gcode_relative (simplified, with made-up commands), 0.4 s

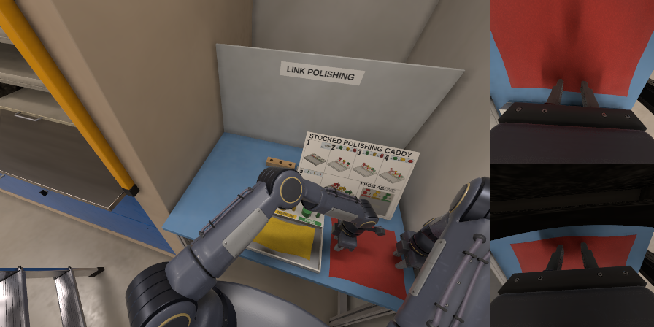R 457 -424 19, 0 0 -100, -100 -2 0, 33. L 451 -213 18, 0 0 -100, -100 -2 0, 34. Base. Camera 50 23 785, 65 22 -73, 32 -95 0

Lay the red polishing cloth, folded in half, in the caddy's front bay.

T1 G91 G1 X0.0 Y-0.1 Z-5.8
T2 G91 G1 X2.1 Y0.6 Z-5.5
